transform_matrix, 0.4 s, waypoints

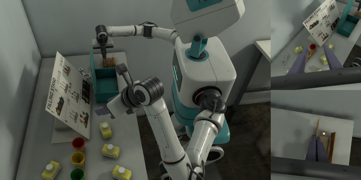R 526 -499 55, 4 -34 -94, -99 -11 0, 2. L 447 272 420, 52 -44 -74, -66 -75 -2, 52. Base. Camera 363 805 1041, -3 -70 -71, -100 4 0
right matrix: 0.101 -0.994 0.036 0.526 -0.935 -0.107 -0.339 -0.499 0.341 0.000 -0.940 0.055; gripper: 0.002
left matrix: 0.542 -0.661 0.519 0.447 -0.498 -0.750 -0.435 0.272 0.677 -0.023 -0.735 0.420; gripper: 0.052
base: 0.000 0.000 0.000

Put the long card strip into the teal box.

right matrix: 0.101 -0.994 0.035 0.514 -0.935 -0.106 -0.339 -0.463 0.341 0.001 -0.940 0.125; gripper: 0.000
left matrix: 0.542 -0.661 0.519 0.446 -0.498 -0.750 -0.435 0.272 0.677 -0.023 -0.735 0.420
